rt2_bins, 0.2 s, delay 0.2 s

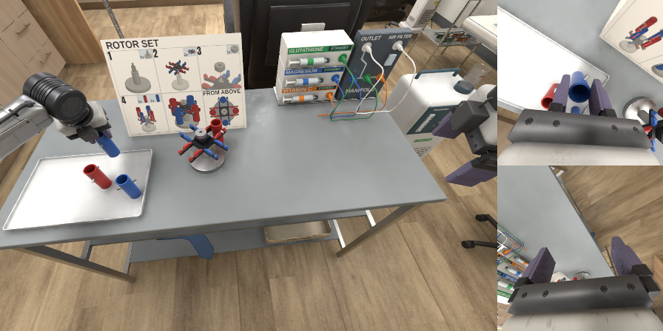R 454 -362 290, 1 1 -100, -96 27 -1, 94. L 657 401 142, 31 16 -94, 44 -90 0, 33. Base. Camera 232 -2 589, 57 -1 -82, -2 -100 0

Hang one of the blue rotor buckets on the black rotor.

0 128 128 128 128 128 128 0 139 93 141 128 128 102 181 128 128 128
